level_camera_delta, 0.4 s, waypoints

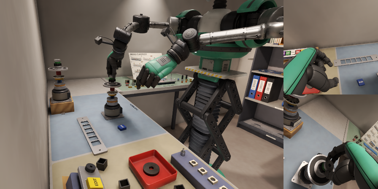R -143 183 858, 0 100 0, -44 0 90, 21, tips 12 29 124, 24 65 125, 7 65 125, -10 43 56, -22 42 51. L 17 160 600, -33 87 35, 73 0 68, 19, tips 15 -23 124, 15 -70 126, 6 -43 74, -10 -41 66, -21 -39 59. Base. Camera 408, 2 31 95, 100 -5 0

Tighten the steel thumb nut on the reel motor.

R501500498501537499485t509525491i497485495m499484493r500500500l500500500 L501500500500500500499t500500500i500501500m500500500r500500500l500500499 B500500500
